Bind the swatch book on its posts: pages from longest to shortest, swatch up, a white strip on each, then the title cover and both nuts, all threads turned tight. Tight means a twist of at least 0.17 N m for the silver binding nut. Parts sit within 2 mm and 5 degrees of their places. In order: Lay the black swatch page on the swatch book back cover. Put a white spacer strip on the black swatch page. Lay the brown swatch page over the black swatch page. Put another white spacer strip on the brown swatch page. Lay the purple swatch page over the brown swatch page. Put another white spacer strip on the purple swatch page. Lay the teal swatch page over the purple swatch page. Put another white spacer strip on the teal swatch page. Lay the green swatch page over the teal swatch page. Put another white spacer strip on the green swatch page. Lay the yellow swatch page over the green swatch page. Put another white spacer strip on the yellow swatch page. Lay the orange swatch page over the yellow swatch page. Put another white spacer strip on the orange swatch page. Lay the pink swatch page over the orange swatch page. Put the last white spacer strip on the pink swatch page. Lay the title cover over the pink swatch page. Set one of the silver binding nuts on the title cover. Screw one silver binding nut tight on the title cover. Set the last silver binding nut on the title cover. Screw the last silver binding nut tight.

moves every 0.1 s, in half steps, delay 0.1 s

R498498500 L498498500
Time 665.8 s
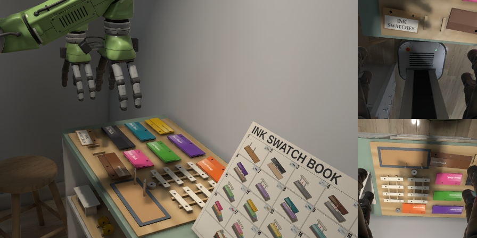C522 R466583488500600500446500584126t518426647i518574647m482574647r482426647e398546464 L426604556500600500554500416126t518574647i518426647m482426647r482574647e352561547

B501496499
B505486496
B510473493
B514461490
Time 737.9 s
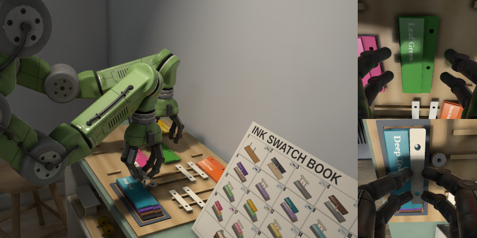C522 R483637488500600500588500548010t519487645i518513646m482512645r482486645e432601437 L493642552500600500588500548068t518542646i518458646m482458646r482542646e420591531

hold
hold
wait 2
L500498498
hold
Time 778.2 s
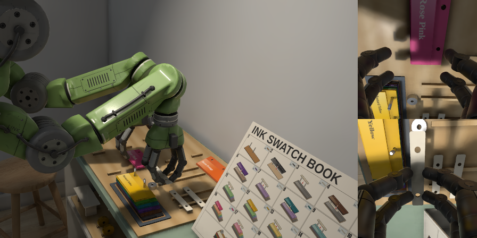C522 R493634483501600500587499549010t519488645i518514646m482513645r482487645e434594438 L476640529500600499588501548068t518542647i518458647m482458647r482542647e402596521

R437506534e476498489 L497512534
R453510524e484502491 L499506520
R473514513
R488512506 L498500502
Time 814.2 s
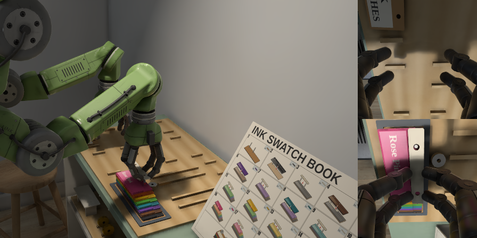C522 R483637489500600500587500548010t518487646i518513646m482513646r482487645e430595436 L446639560498600505590500544068t518542646i518458647m482458647r482542646e382593520

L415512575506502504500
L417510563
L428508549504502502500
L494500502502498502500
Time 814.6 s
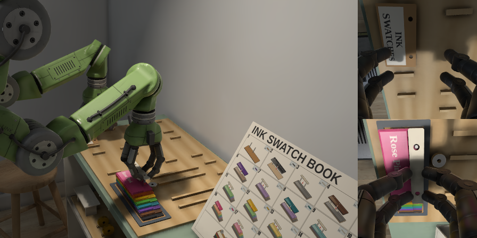C522 R483637489500600500587500548010t518487646i518513646m482513646r482487645e430595436 L438640568498600506591499542068t518542646i518458647m482458647r482542646e379593519

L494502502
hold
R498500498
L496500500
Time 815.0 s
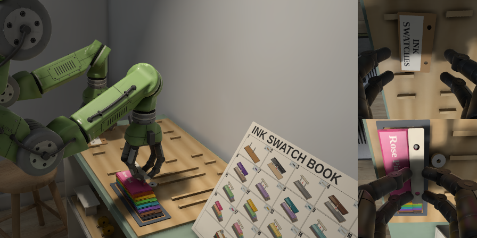C522 R483637489500600500587500548010t518487646i518513646m482513646r482487645e430595436 L438640569497600507591500542068t518542646i518458647m482458647r482542646e379593519

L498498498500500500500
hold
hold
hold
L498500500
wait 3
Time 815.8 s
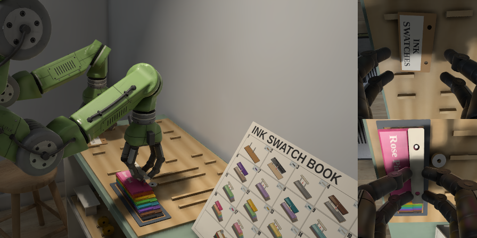C522 R483637489500600500587500549010t518487646i518513646m482513646r482487645e430595436 L438640569497600507591500542068t518542646i518458647m482458647r482542646e379593519

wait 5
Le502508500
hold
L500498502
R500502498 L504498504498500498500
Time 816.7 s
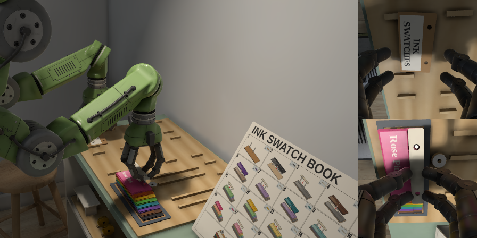C522 R483637489500600500587500548010t518487646i518513646m482513646r482487645e430595436 L438640569497600507591500542068t518542646i518458647m482458647r482542646e379594519

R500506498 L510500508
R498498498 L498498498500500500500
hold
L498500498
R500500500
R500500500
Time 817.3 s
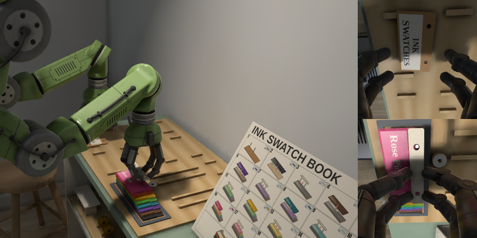C522 R483637488500600500587500548010t518487646i518513646m482513646r482487645e430595436 L438641568497600506591500542068t518542646i518458647m482458647r482542646e380594519

hold
L506498492
L515498483
L521498473
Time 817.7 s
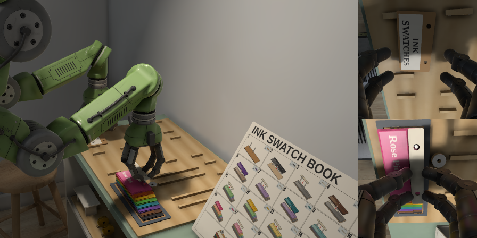C522 R483637489500600500587500548010t518487646i518513646m482513646r482487645e430595436 L439641568497600506591500542068t518542646i518458647m482458647r482542646e380594519

L525498471
L527496473
L527496477
L523498483
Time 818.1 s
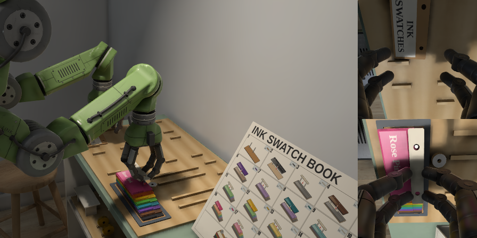C522 R483637488500600500587500548010t518487646i518513646m482513646r482487645e430595436 L444640562497600506591500542068t518542646i518458647m482458647r482542646e382594520

L516498489
L510498492
hold
hold
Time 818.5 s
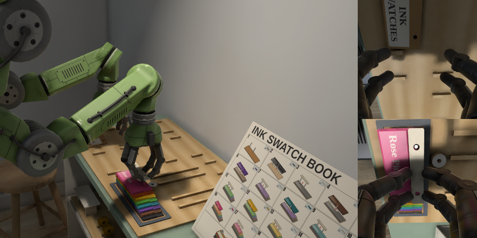C522 R483637488500600500587500548010t518487646i518513646m482513646r482487645e430595436 L448640560497600506591500542068t518542646i518458647m482458647r482542646e383594521

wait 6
Rt500525486i500464477m500465478r500534480
hold
hold
hold
L498500500
L496502502
L492504504498500500500
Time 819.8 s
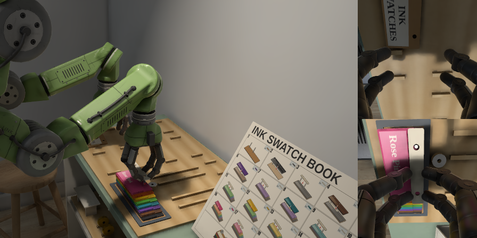C522 R483637488500600500587500548010t518487646i518513645m482513646r482487645e430595436 L448640560497600506591500542068t518542646i518458647m482458647r482542646e383595521

L488508506496500500500
L484512509494502500500
L484512509494502498500
L486508509494500496500
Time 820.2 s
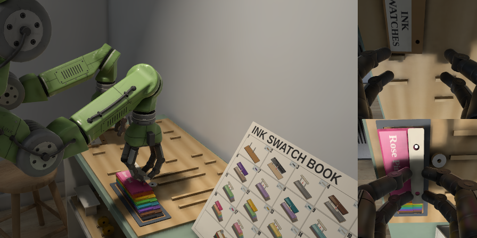C522 R483637488500600500587500548010t518487646i518513645m482513646r482487645e430595436 L445643562498600502591501541068t518542646i518458647m482458647r482542646e382595521

L490504508496500496500
L494502506
L496502502498500498500
hold
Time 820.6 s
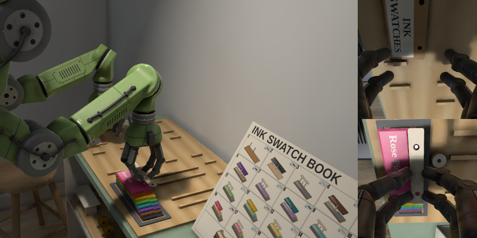C522 R483637488500600500587500548010t518487646i518513645m482513646r482487645e430595436 L444644563500600500591500541068t518542646i518458647m482458647r482542646e382596520

L498498498500500500500
L500498498
hold
hold
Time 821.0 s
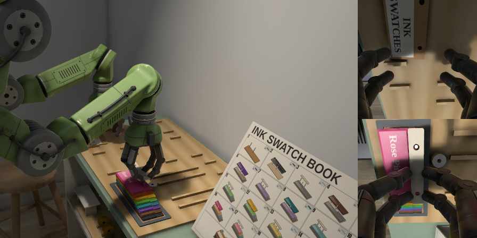C522 R483637488500600500587500548010t518487646i518513645m482513646r482487645e430595436 L444644563500600500591500541068t518542646i518458647m482458647r482542646e382596521

R500502498
R500506498
R500506498
R498506498
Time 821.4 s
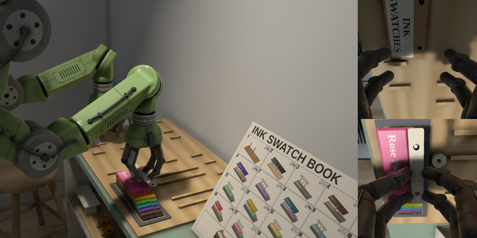C522 R483638488500600500587500548010t518487646i518513645m482513646r482487645e430596436 L444644563500600500591500541068t518542646i518458647m482458647r482542646e382596521

R498504500
R498504500
hold
hold
